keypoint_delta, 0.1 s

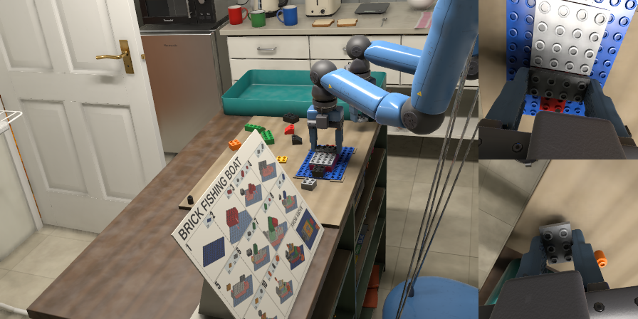R 303 737 1621, 0 100 0, -93 0 -38, 31. L 172 741 1437, -1 100 -1, -93 0 37, 63. Base. Camera 1657, -5 46 88, 99 11 0

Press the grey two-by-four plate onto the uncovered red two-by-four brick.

R500500500472500488528500511 L500502499508500496490501503 B500500500
